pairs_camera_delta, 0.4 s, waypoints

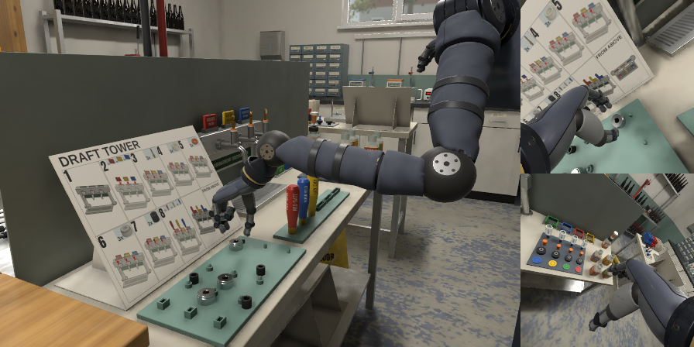R 632 -378 1421, 0 97 26, -65 -19 73, 96, tips 15 -12 123, 21 106 124, 4 106 125, -13 107 122, -28 104 102. L -56 124 894, 1 96 26, 89 11 -43, 42, tips 15 -18 125, 23 -75 125, 6 -75 125, -10 -41 66, -21 -39 60. Base. Camera 1233, 0 -97 -26

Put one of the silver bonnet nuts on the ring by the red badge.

R: position x=+0 y=+0 z=+0 | L: position x=+0 y=+31 z=+10 rotation rx=-0.5 ry=-0.6 rz=+0.0 grip=+1 thumb thumb_x=+0 thumb_y=+0 thumb_z=+0 index index_x=+0 index_y=+0 index_z=+0 middle middle_x=+0 middle_y=+0 middle_z=+0 ring ring_x=+0 ring_y=+0 ring_z=+0 little little_x=+0 little_y=+0 little_z=+0 | base forward=+0 left=+0 turn_left=+0.0
